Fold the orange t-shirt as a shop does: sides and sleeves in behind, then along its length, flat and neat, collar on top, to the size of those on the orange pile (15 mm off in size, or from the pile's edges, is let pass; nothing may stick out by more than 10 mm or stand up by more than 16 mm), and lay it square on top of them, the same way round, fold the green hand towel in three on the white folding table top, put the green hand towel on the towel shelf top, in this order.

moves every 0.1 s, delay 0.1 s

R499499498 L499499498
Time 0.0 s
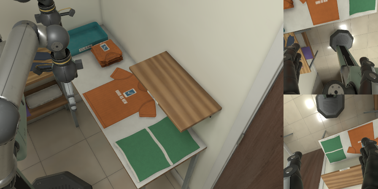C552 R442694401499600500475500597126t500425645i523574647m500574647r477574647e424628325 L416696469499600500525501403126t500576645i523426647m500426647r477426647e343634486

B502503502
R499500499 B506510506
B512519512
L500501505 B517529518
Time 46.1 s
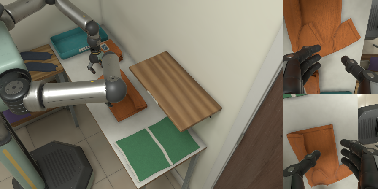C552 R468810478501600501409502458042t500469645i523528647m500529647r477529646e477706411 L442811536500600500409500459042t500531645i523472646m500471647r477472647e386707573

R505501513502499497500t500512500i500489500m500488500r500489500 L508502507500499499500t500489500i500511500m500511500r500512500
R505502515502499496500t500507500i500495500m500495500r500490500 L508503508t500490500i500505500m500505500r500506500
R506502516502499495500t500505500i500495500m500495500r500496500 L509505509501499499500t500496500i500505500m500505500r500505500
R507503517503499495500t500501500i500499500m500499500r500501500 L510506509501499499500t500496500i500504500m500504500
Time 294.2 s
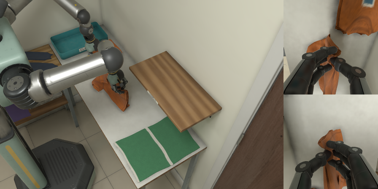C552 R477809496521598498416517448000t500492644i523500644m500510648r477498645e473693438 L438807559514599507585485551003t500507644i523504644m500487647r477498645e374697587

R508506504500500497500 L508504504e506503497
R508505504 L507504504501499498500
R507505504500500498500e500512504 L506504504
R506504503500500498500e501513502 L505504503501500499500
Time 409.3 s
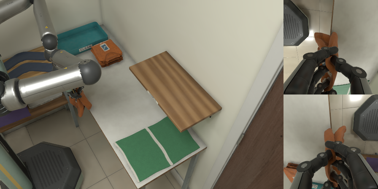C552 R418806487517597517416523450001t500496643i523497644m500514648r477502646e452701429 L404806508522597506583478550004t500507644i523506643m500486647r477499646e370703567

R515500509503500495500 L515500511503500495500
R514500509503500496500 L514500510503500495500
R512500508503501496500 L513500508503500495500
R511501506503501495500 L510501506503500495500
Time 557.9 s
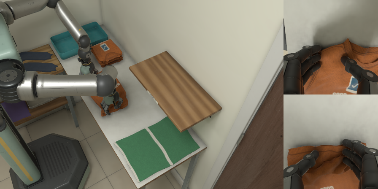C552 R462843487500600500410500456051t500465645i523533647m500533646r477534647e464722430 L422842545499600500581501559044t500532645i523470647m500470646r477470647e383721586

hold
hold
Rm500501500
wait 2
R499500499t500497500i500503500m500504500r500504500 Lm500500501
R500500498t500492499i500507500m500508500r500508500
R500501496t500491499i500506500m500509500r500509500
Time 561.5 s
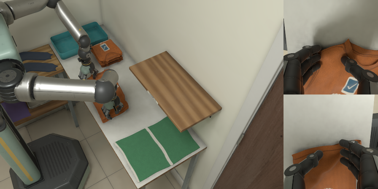C552 R464838476500600500410500455039t500472644i523528646m500529646r477528646e465718419 L422842545499600500581501559044t500532645i523470647m500470647r477470647e383721586

hold
R499499500
R499499500 L499499500t500500501
Lm500500501
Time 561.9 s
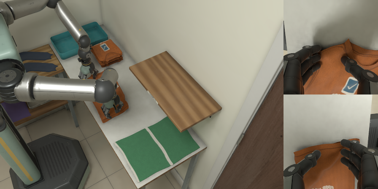C552 R464837476500600500411500455044t500469645i523530646m500530646r477529646e465717418 L422842545499600500581501559044t500532645i523470647m500470646r477470647e383721586

hold
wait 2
R497499501 L499497500500501500500
R496499502500499500500 L499494500t500500499
R495500503500498500500 L499492499500502500500
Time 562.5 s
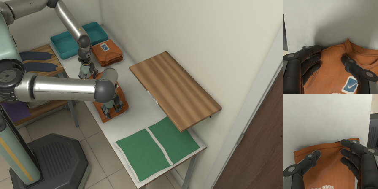C552 R464837477500600500411500455044t500469645i523530646m500530646r477529646e465717418 L422841545499600500581501558044t500532646i523470647m500470647r477470647e383721586

R494500503 L499491499500503500500
R494500503500498500500 L499493499500503499500
R495500503501498500500 L498495498500502499500
R495502502501498500500 L498498499500502500500
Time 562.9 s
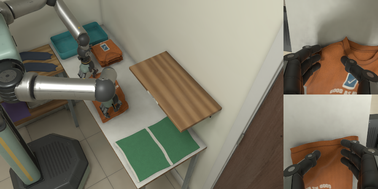C552 R462837478500600500412500452044t500469645i523530646m500530646r477529646e465717420 L422838545500600500584500555044t500532645i523470647m500470647r477470647e383719587

R496503502 L499499499
R497505502500499500500 L499501499500501500500
R497506501500499500500 L499503499500501500500
R497507501 L498505499500502500500
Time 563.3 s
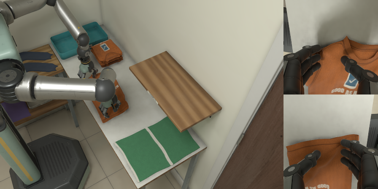C552 R460839479500600500413500450044t500469645i523530646m500530646r477529646e465718421 L421839544500600500585500553044t500532645i523470647m500470647r477470647e383719587

R497507501500499500500 L498505498e498510500
R498506500 L499505499e497511501
R498506500500499499500 L499505499e498511500
L498504499500501500500
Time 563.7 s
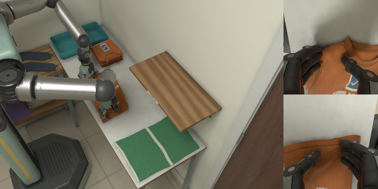C552 R460842479500600500414500449044t500469645i523530646m500530646r477529646e464720422 L421841544500600500585500552044t500532645i523470647m500470647r477470647e382722587

R499500500500499500500
hold
L499499500
hold
R499500500 L499500500
R499502500 L499501500
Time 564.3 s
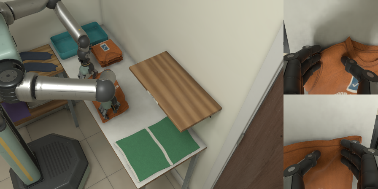C552 R460843479500600500414500448044t500469645i523530646m500530646r477529646e464721423 L421842544500600500586500551044t500532645i523470647m500470647r477470647e382723587

L499501500
R499502499 L499501500
R499502499
L499501500
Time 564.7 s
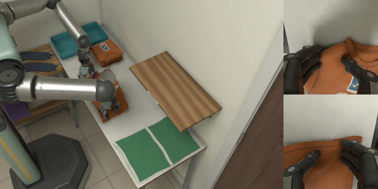C552 R459844479500600500414500448044t500468645i523530646m500530646r477529646e464722423 L421842544500600500586500551044t500532645i523470647m500470647r477470647e382724587

L499502500
R499502500i500500501 Lr500499500
Rr500501501
Rm500501501 Lt500500501
hold
Rr500502500 Lm500500499
R500502500t500502500i500498500m500499500r500498500 L500502500t500498500i500502500m500502500r500501500
R503502501t500505500i500495500m500495500r500495500 L503502502t500495500i500506500m500505500r500505500
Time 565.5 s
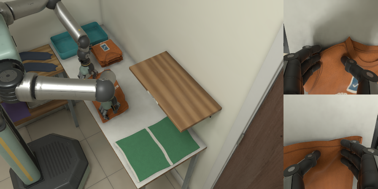C552 R459844479500600500414500448044t500468645i523530647m500530647r477529647e464722423 L421842544500600500586500551044t500532645i523470647m500470647r477470646e382724587

R506502503 L505502504t500495500
R506501503t500505500i500495500m500495500r500495500 L505502504t500495500i500506500m500505500r500505500
R504501503t500505500i500495500m500495500r500495500 L503501503t500495500i500506500m500505500r500505500
R503502502t500505500i500495500m500495500r500495500 L502501502t500496500i500506499r500505500
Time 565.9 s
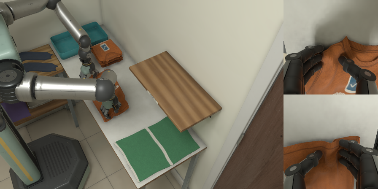C552 R461844480500600500414500448035t500473645i523526646m500525647r477525647e464722424 L423842545500600500586500551034t500525645i523476647m500474646r477474646e382724586

R502502502t500505500i500495500m500495500r500495500 L502502502t500496500i500506499m500504500r500505500
R502501501t500505500i500496500m500495500r500495500 L502502502t500496501i500505500m500504500r500505500
R502501501t500505500i500496500m500495500r500495500 L502501502i500504500m500504500r500504500
R503502502t500505500i500496500m500495500r500495500 L502502502t500497500i500504500m500504500r500504500
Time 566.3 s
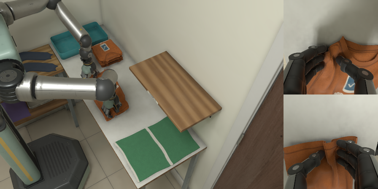C552 R462844481500600500414500448024t500479645i523520646m500520646r477520647e464722425 L424842546500600500586500551023t500519644i523483646m500479646r477480646e383724586

R503502502t500505500i500496500m500495500r500495500 L502502502t500496500i500505500m500504500r500504500
R502501501t500504500i500496500m500495500r500495500 Lm500504500r500504500
R502501501t500504500m500495500r500495500 L501502501t500497501i500505500m500504500r500504500
Rt500504500i500497501m500495500r500495500 Lt500497501i500505500m500504500r500504500
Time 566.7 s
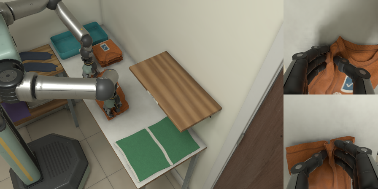C552 R464844482500600500414500448013t500484645i523516646m500514646r477514646e464722425 L426842546500600500586500551013t500514644i523488647m500483646r477484646e383724586

Rt500504500i500497501m500495500r500495500 Lt500497501i500505500m500504501r500504500
R500502500t500504500i500496500m500495500r500495500 L499502500t500497501i500505500m500504501r500504500
Rt500505500i500495500m500495500r500495500 Lt500496500i500505500m500504500r500504500
Rt500505500i500496500m500495500r500495500 Lt500495500i500505500m500505500r500505500
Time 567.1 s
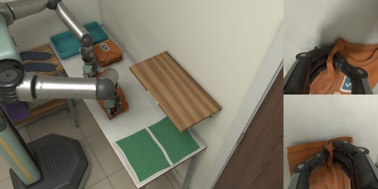C552 R464844482500600500414500448004t500488645i523512646m500510647r477509647e464722425 L426842547500600500586500551006t500511645i523493647m500487647r477488646e383724586

Rt500505500i500496501m500499500r500495500 L498502499t500499500i500506500m500506500r500505500
R500502499t500501499i500496500r500495500 Lr500505500
Ri500495500r500495500 Lt500500499m500501499r500506499
R499502499i500494500 L499502500r500506499
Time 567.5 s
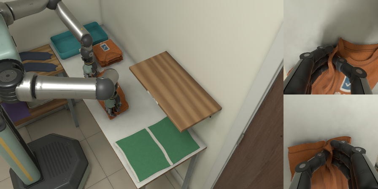C552 R464843482500600500414500448003t500489646i523508647m500510647r477504647e464722425 L426842547500600500586500551004t500511646i523497648m500489648r477491647e383723586

Ri500495500 Lr500506499
R500501500i500499499m500498499r500498499 Lr500506500
Rt500508497i500498498m500496498r500496498 Lt500496499i500503498m500503499r500502499
Rt500512495i500496498m500493498r500493497 Lt500491496i500506497m500505498r500504497
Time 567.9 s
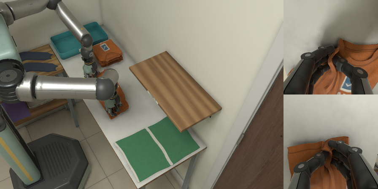C552 R464843482500600500414500448004t500488645i523503646m500509647r477502647e464722425 L426842547500600500586500551006t500512645i523499647m500489647r477496648e383724586

Rt500515494i500495498m500492497r500492497 Lt500487494i500508496m500508497r500506496
Rt500514494r500493497 Lt500487494
R499501499
hold
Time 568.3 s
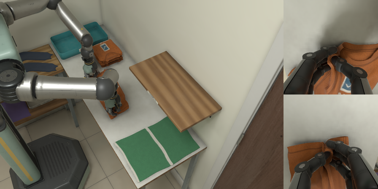C552 R464844482500600500414500448002t500490645i523500645m500510647r477499646e464722425 L426842547500600500586500551003t500509644i523505644m500489647r477497646e383724586

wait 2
R499495499 L498495500
R500489499 L498489500
R500485500 L499485500
R500482500 L500483500
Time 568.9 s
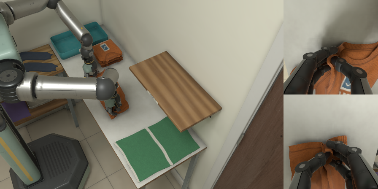C552 R464842482500600500414500448002t500491645i523499645m500510647r477498646e464721424 L426840547500600500586500551003t500509644i523506644m500488647r477497646e383722586

R500480500m500490496 L499481499
R499480499 L500480499
R499478500 L499478500500499500500
R499478499499501500500 L499478501
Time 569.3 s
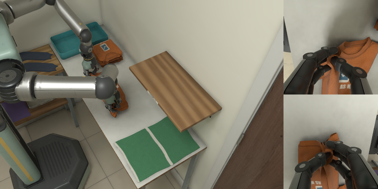C552 R465835482500600500414500448002t500491645i523499644m500511647r477498646e465716422 L426833547500600500586500551003t500509644i523506644m500488647r477497646e382717588

R500476500 L499476500
R499476500 L498476499
R498474499 L498474500
R497473499e500483497 L498473500e497481502
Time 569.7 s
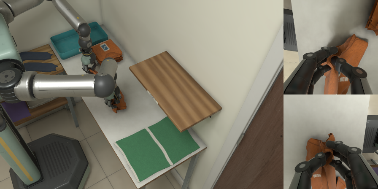C552 R465824482500600500414500449002t500491645i523499644m500511647r477498646e465710420 L426823547500600500585500552003t500509644i523506644m500488647r477497646e380712590

R496473499e499483499 L497473499
R495473499499500501500e499484498 L495473498500500501500
R494472498e499484495 L494472498
R493471498 L493471498
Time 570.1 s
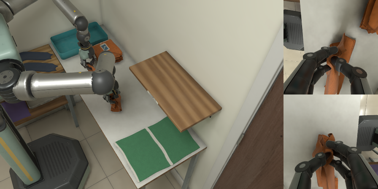C552 R463812482500600499414500449002t500491645i523499644m500511647r477498646e465703418 L425811547500600500585500552003t500509644i523506644m500488647r477497646e378704591

R492472498 L492471497499500500500
R490473497 L491473497499500501500
R490473497 L491472496
R491474497499500501500 L490473496e494478499
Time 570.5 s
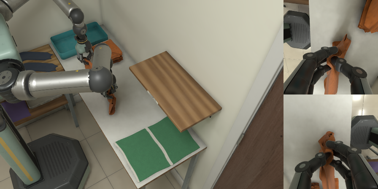C552 R461801481499600499414499449002t500491645i523499644m500511647r477498646e464696415 L422800546499600499585501552003t500509644i523506644m500488647r477497646e374697593

R491474497e496479498 L491474496e494473497
R490474496500500501500e494474499 L491475496499500501500e493478498
R489476495499500502500e494478498 L489476495499500502500e493484500
R488477495e495485497 L488476495e493486500
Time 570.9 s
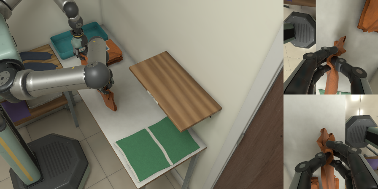C552 R457788480499600499414498449002t500491645i523499644m500511647r477497646e462687413 L418787545498600499585502552003t500509644i523506644m500488647r477497646e371687593

R488477495e494483497 L488477495499500501500e492482498
R488478495499500501500e492479497 L488478494e491477497
R488480494e493482497 L488479494499500501500e492482497
R487481494499500501500e495488495 L488480494
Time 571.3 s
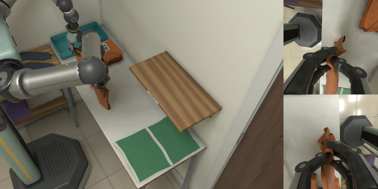C552 R452779478497600498414496449002t500491645i523499644m500511647r477497646e459679411 L413778543497600498585504552003t500509644i523506644m500488647r477497646e366678593

R487482494e495490495 L488482494499500502500
R488483495500500501500e495491495 L488483494
R489484495500500501500e493487496 L488484494
R489486494499500501500e491483497 L489485494
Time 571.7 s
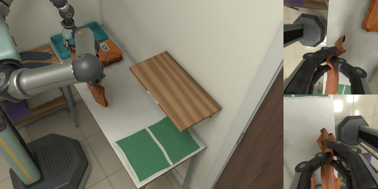C552 R447771476496600497414495449002t500491645i523499644m500511647r477497646e456673408 L408770540495600497585506552003t500508644i523506644m500488647r477497646e362674593

R489487494e492487498 L490487495499501501500e494491498
R491489496e496493497 L491489496e494489497
R495494498500500501500e498497499 L494494497
R498498499e500499501
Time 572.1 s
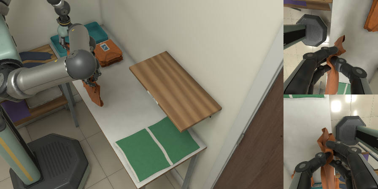C552 R443765474495600496414494449002t500491645i523499644m500511647r477497646e453668406 L404764539494600496586507551003t500508644i523506644m500488647r477497646e359669592

Re501501501
hold
hold
hold
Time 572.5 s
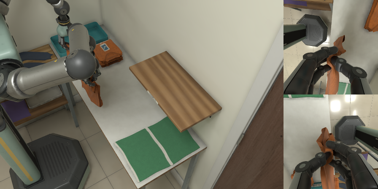C552 R443765474494600496414493449002t500491645i523499644m500511647r477497646e453668406 L404764538494600496585507551003t500508644i523506644m500488647r477497646e359669592

hold
L499499500
L499499500
hold
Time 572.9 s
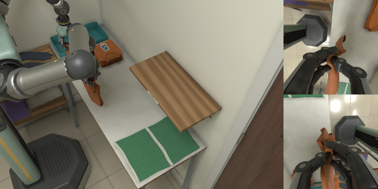C552 R442765474494600496414493449002t500491645i523499644m500511647r477497646e453668406 L404764538494600496586507551003t500508644i523506644m500488647r477497646e359669592

hold
hold
hold
hold
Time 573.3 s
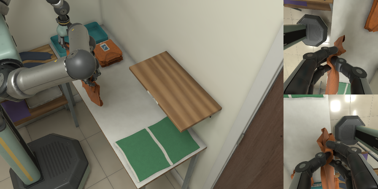C552 R442765474494600496414493449002t500491645i523499644m500511647r477497646e453668406 L404764538494600496585507551003t500508644i523506644m500488647r477497646e359669592

hold
hold
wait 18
R495501497 L494501497
R490503494 L490503494
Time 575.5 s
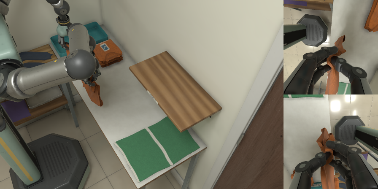C552 R442765474494600496414493449002t500491645i523499644m500511647r477497646e453668406 L404764538494600496585507551003t500508644i523506644m500488647r477497646e359669592

R488505493 L489505492
R490506494 L490506493
R493507496 L493507496
R496508498 L496508498
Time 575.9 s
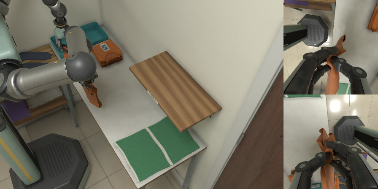C552 R438767471494600496414493449002t500491645i523499644m500511647r477497645e453669405 L400766536494600496586507551003t500508644i523506644m500488647r477497646e359670593

R501509501500500499500 L501509501501500499500
R506509503501500498500 L505510504
R509510505 L509510506501499498500
R511511507501500498500 L511511507
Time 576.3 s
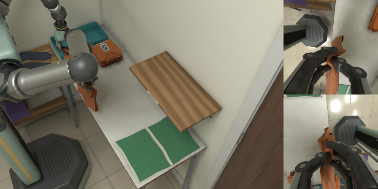C552 R439771472495600497414494449002t500491645i523499644m500511647r477497645e455671406 L400770536495600497586506551003t500508644i523506644m500488647r477497646e361672593

R512511507501500498500 L511511508501500498500
R511510507501500497500 L511511508502500498500
R511510508501500497500 L511510508502500497500
R511510508500500497500e502503512 L511510507e507504498
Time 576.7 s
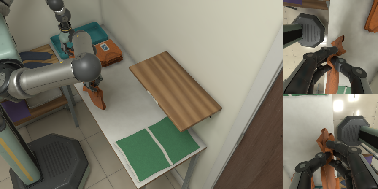C552 R445776475498600498414497449002t500491645i523499644m500511647r477497645e456674409 L406775540497600498585503552003t500508644i523506644m500488647r477497646e363675593

R512509507500500497500e502502512 L512510508501500498500
R513509508500500497500e503504511 L513510509502500497500
R513510508500500497500e503506512 L513510509
R513510508501500497500e502505512 L513510508501500498500
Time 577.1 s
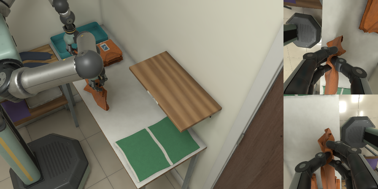C552 R450781478502600498414501449002t500491645i523499644m500511647r477497645e458675414 L411780543501600500586499552003t500508644i523506644m500488647r477497646e366677593

R514510509501500497500e503506511 L513510508502500497500
R514510509500500497500 L514510509502500497500
R514510508500500497500 L513510509501500498500
R514510508500500497500 L513511509501500498500
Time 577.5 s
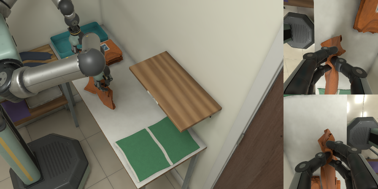C552 R456786482505600498414504449002t500491645i523499644m500511647r477497645e459678419 L417784546503600502586496552003t500508644i523506644m500488647r477497646e368680592

R513510509501500496500 L513511509502500497500
R513510509501500496500 L513511509502500497500
R513511508500500497500 L513510508502500497500
R513511508500500497500 L513510508502500497500
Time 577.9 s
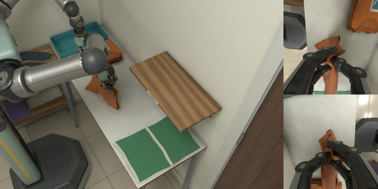C552 R463791486511599498414508449002t500491645i523499644m500511647r477497645e460681424 L424790551507600504585492551003t500508644i523506644m500488647r477497646e371684592

R513511508501500496500 L512511508501500497500
R512511507501500496500 L512511508501500497500
R512510507500500496500 L512511508502499497500
R512510508500500497500 L512510508502500497500
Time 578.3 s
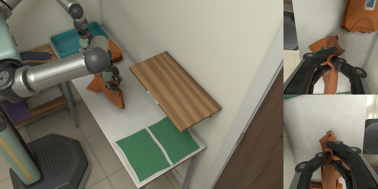C552 R469796489515599498415512449002t500491645i523499644m500511647r477497645e461684428 L430795554510599506585488551003t500508644i523506644m500488647r477497646e373687592

R511509507501500497500 L511510507502500498500
R511510506500500496500e503516508 L511510507502500498500
R511510506500500496500e503517507 L510510507501500497500
R511510507501500497500 L510509507501500497500e505504497
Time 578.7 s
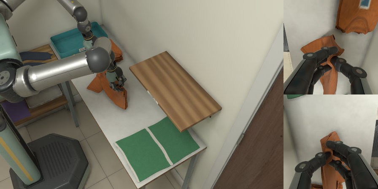C552 R475801493520598498416516449002t500491645i523499644m500511647r477497645e462689432 L436800558514599509585484551003t500508644i523506644m500488647r477497646e376691590

R510509506500500497500 L509509506502500498500e507505496
R509508505500500497500 L509508506502500498500e506506497
R508507506 L508508506501500498500
R508507505501500498500e501513506 L508507505501500498500
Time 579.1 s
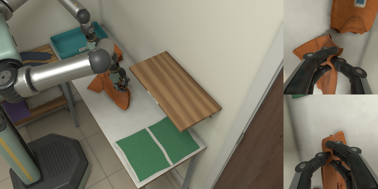C552 R480806496524597498417520449002t500491645i523499644m500511647r477497645e462693436 L441805561517598510584480551003t500508644i523506644m500488647r477497646e378693589

R507507504500500497500e502516503 L507507505501500498500
R507506503500500497500e502515504 L506507504501500498500e503514500
R506506503 L506506504501500498500e501514502
R505505503500500498500 L505505503e503513500
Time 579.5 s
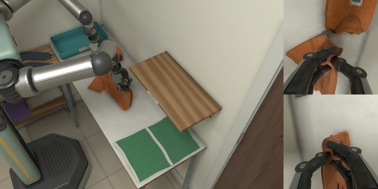C552 R484809498527596499417523449002t500491645i523499644m500511647r477497645e462698437 L445808563519597512583477550003t500508644i523506644m500488647r477497646e379696589

R503503502 L503502502501499499500e503508499
hold
R499499499
hold
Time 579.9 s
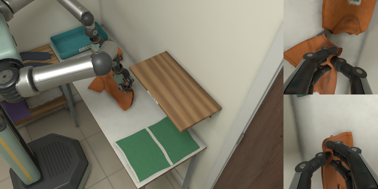C552 R486811500529596498418524449002t500491645i523499644m500511647r477497645e462700439 L447810564520597513583476551003t500508644i523506644m500488647r477497646e379700590

hold
hold
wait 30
R497502498501500500500 L496501498
R494505497 L493504496
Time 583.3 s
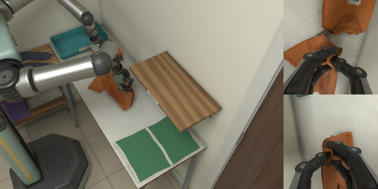C552 R486811499529596498418524449002t500491645i523499644m500511647r477497645e462700439 L447810564521597513583476551003t500508644i523506644m500488647r477497646e379700590

R493506495501500499500 L492506495501500499500
R493506495501500499500 L491507495
R493507495 L491507495500500499500
R492508494501500500500 L491507494500500499500
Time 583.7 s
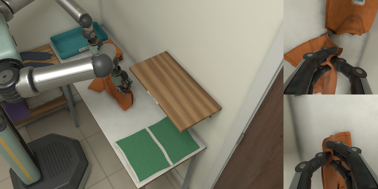C552 R484813498530596500418525449002t500491645i523499644m500511647r477497645e463701437 L444812563521597513583475550003t500508644i523506644m500488647r477497646e379701590

R492508494502500499500 L490508494501500498500
R492508494502500499500 L490508493
R491508494502500499500 L490508494501500499500
R490508494 L489509494501500499500
